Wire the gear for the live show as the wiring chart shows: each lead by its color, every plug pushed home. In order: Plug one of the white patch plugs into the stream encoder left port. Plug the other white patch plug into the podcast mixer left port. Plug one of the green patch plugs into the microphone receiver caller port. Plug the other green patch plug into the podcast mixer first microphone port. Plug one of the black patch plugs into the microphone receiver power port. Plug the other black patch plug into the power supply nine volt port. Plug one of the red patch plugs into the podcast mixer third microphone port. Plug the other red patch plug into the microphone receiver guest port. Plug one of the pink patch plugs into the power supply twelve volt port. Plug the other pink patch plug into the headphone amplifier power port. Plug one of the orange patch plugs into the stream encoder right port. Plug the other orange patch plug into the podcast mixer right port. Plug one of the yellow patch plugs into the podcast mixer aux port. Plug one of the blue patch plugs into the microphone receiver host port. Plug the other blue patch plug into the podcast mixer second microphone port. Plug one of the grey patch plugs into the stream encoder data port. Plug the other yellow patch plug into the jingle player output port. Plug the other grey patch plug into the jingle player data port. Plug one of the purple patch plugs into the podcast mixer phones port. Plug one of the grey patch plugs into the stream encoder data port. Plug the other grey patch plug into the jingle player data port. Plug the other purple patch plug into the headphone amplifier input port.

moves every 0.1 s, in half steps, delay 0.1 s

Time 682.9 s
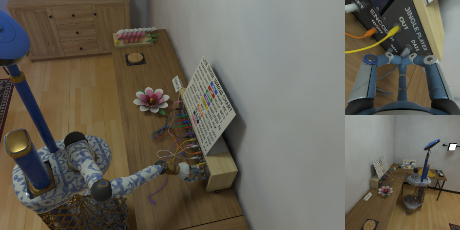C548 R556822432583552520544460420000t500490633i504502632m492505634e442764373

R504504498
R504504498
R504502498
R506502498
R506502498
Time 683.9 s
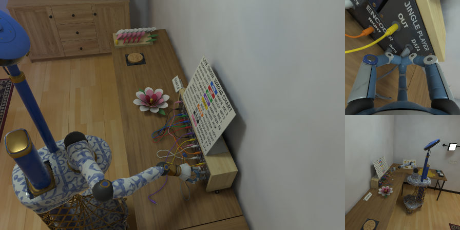C548 R559824431583552520544460420000t500490633i504502632m492505634e443766374

R506504498
R506504498
R504504498
R504502498
R504502498
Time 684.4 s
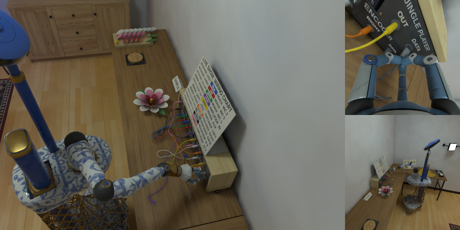C548 R560825430583552520544460420000t500490633i504502632m492505634e444766374

R504502500
R500500500t500509494i489495492m512493490
Rt500510493i489494491m513492489
hold
hold
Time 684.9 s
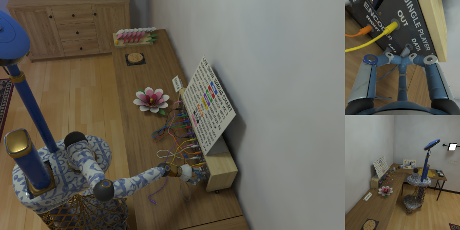C548 R560825430583552520544460420000t500490633i504502632m492505634e444766374

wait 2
R501498502t500508494i491495493m511494491
R502496504498502505500
R502494504497506508500
R502496506498508510500t500509494i489495492m512493490
R502496506498508512500t500510493i488494491m514492489
R502494506498508512500t500511492i487493489m515491487
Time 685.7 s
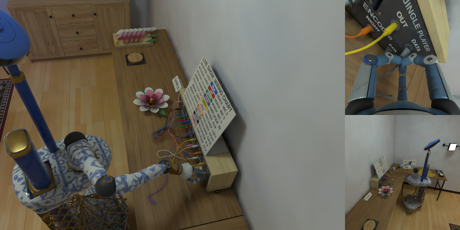C548 R560825431580557515543462418000t500490633i504502632m492505634e447759378

R503494503498508510500
R503496503498508510500
R504496505498506510500
R504496505499504507500
R505498502
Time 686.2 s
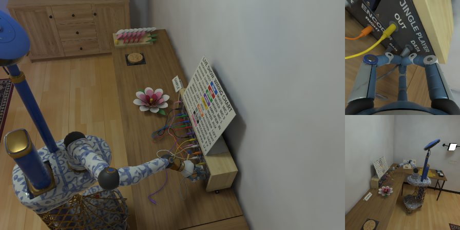C548 R560824432576564510541464417000t500490633i504502632m492505634e450752382

R509500501505500502500
R511500500512500504500
R511500500517500504500
R511502500514500503500
R510502502497500499500
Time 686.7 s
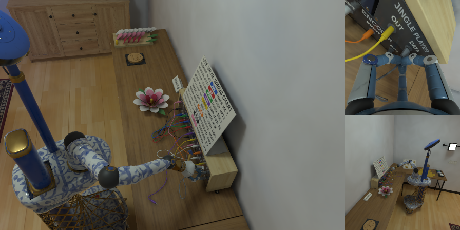C548 R560824431575565516542472414000t500490633i504502632m492505633e450751382

R510502504482500494500e513506510
R511502506475500493500e516508513
R511502506474500494500e517506515
R512502508478500494500
R511502506488500496500
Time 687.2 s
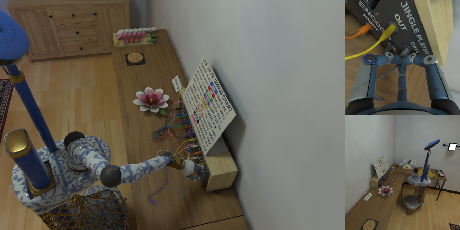C548 R561824432577563504541455421000t500489633i504501631m491504633e452752385

R512502504504502500500
R513500501519500503500
R514500498524500505500
R512500497524500505500
R512500502510500502500
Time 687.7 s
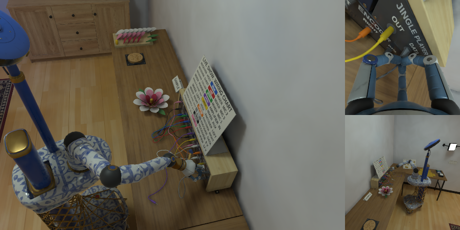C548 R562824432576565512541467415000t500489633i504501631m491504633e451752384

R513502505496500500500
R512502508488500496500
R514502507490500496500
R514502507494500496500
hold
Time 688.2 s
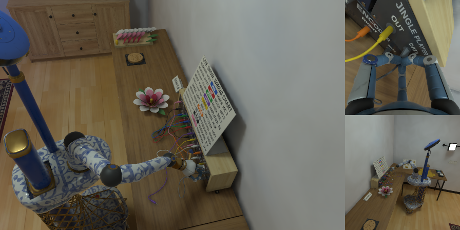C548 R562824432577564507541461417000t500489633i503502631m491504633e452752385

hold
R511500506
R506500504t500508494i492496492m513494490e502506499
R499500503t500497499i504503498m501501496e498508494
Rt500485499i518511501m488508499
R496498502t500481501i521512502m484510500
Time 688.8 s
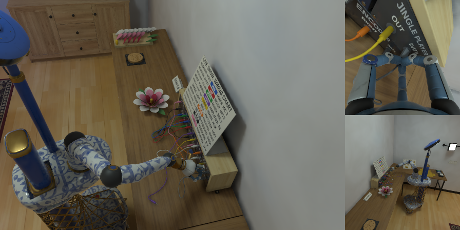C548 R562824432577564507541461417003t500488632i505503630m491505632e452753384

R483492496m484509501
R468484492499500503500t500494500i509505501m492505501
R450472489498500512500t500498500
R435464484498500520500e460418504
R422462481499502529500e453406511
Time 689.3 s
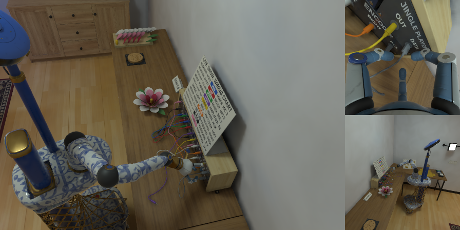C548 R554820430574567507542462418042t500471633i525514633m475515633e445742383

R415466477499506533500t500501500e451410516
R409476473499516529500e449424513
R408490471500524522500
R413502467502530514500
R420512469501536508500e463466505
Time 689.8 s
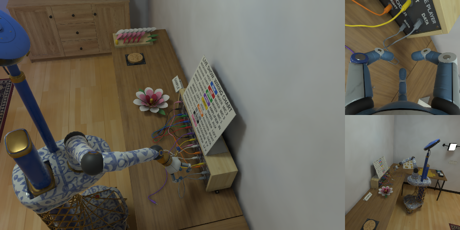C548 R528814422558582497536471411042t500471633i525514633m475515633e432724385

R422522470500538504500e472480501
R425530471499536503500e480490498
R427538470500536504500e486500493
R427548470502538506500e495510489
R427558470502538506500e504522483
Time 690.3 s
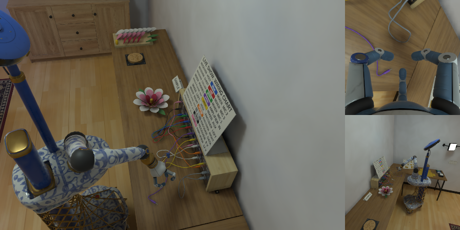C548 R511821415552583481510472404042t500471633i525514633m475515633e427722383

R427566470502536506500e509530479
R433564474502532506500e510536478
R441558477502530504500e511536480
R454544483500524504500e511530485
R469530487500516504500
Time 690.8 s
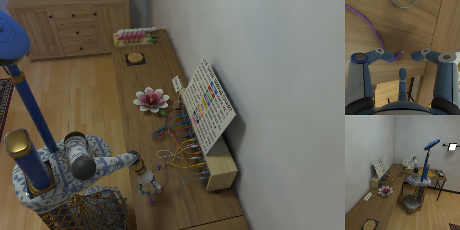C548 R493837407542585469482474405042t500471633i525514633m475515633e428731378

R484514494501508502500
hold
hold
hold
R508512492497496499500t500503500i497499500m502498500
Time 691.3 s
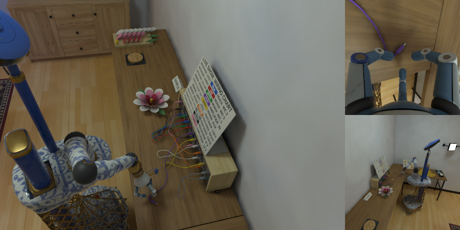C548 R490839406540586467478474406042t500471633i525514633m475515633e429732377

R513524486497492497500t500505500i495498500m504497500
R518530481496488495500t500505500m504497500
R516530482496486495500t500504500i496497500m504497500
R513530486496490495500t500501499i497498498m503498498
R509528490498494496500t500499500i498499500m502499500e503534486
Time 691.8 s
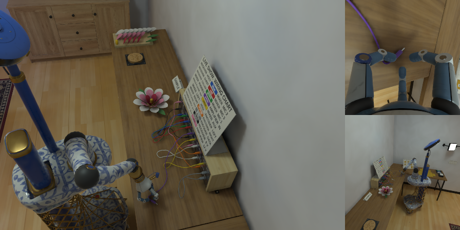C548 R494847402545583468485472405029t500477633i520511632m480511632e430739374

R505528496t500500499i497498499m503498499e502534484
R500526500t500505497i493496496m508496496
R497522503t500501499i499499499m502499499
R493518505t500500501i502501501m498502501
R490508506i504502503
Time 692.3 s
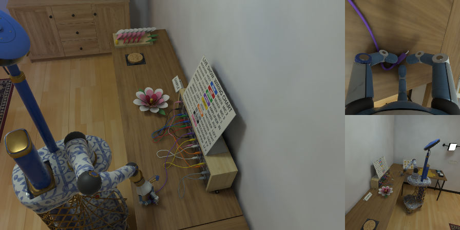C548 R494853402547583469486472405024t500478632i517510631m483510631e432746372

R488500507m497502502
R492498506
hold
hold
hold
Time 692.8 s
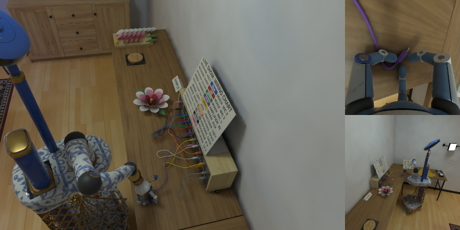C548 R493853403547583469486472405027t500478632i519511633m481511633e432746372

R500502500
R500506500
R500508500
R500510500
R500498500t500499501
hold
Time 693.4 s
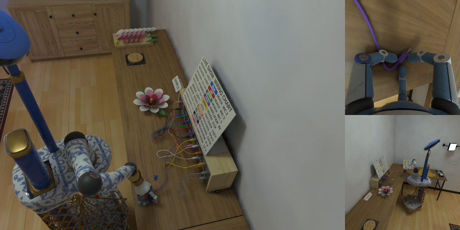C548 R492854403547583469486472405026t500479632i519511633m481511633e432746372

hold
Rt500499501
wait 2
R499504498t500504500i496498500m504497500
R499508498t500505500
R499508498t500505500i496498500m504497500
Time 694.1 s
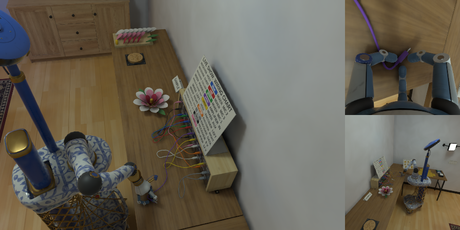C548 R492854403547583469486472405022t500481633i516509633m484509633e432746372

R501508497t500505500i496497500m505497500
R500508496t500504500i496497500
Rt500505500i496497500m505498500
R500508494t500505500i495498500m505498500
Rt500505500i495498500m505497500
